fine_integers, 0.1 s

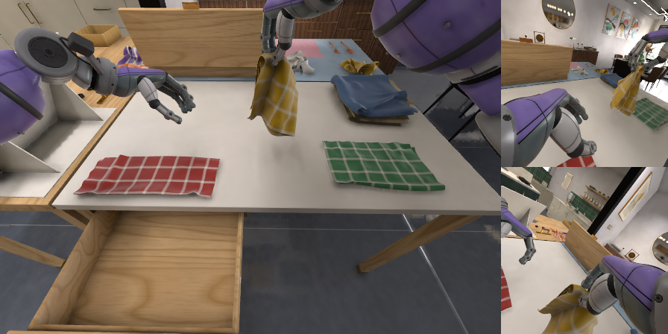R 610 -47 1088, 18 9 -98, 87 45 20, 1, tips 15 42 122, 21 57 125, 4 57 125, -13 53 121. L 569 156 991, -20 -64 -74, -96 29 1, 42, tips 15 -18 124, 21 -75 125, 4 -76 125, -13 -75 122. Base. Head 0 50. Camera 179 0 1252, 64 0 -77, 0 -100 0
60995,-4712,108825,15700,25853,2598,58,1467,4177,12215,2122,5733,12527,386,5736,12462,-1289,5300,12133,56944,15634,99077,14891,-19994,5630,4197,1517,-1827,12424,2130,-7493,12505,410,-7555,12507,-1266,-7547,12197,0,0,0,-15,8720

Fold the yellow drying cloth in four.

61337,-4731,109631,16917,24825,2743,0,1637,5296,11795,2040,4668,12129,411,5323,12272,-1281,5324,12207,57383,15663,99436,14832,-18530,6788,4188,1527,-1803,12424,2128,-7500,12503,413,-7498,12500,-1267,-7529,12194,2,0,0,4,8694
